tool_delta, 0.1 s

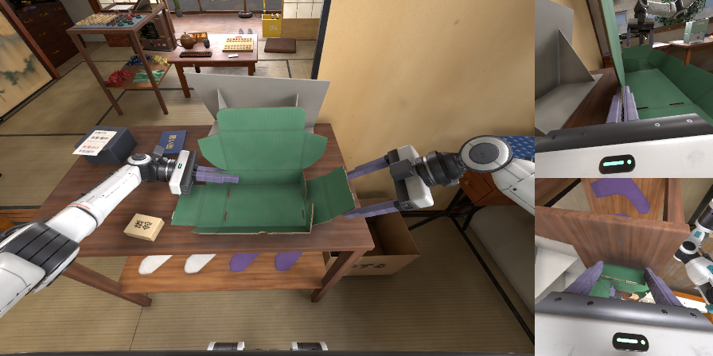R 206 443 316, -65 73 19, -12 15 -98, 96. L -97 477 404, 98 18 1, 1 1 -100, 3. Base. Head 0 50. Camera 1276, 0 77 64, 100 0 0

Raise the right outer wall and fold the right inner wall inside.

R468525513510512497514 L497499502501497500498 B500500500 E499500
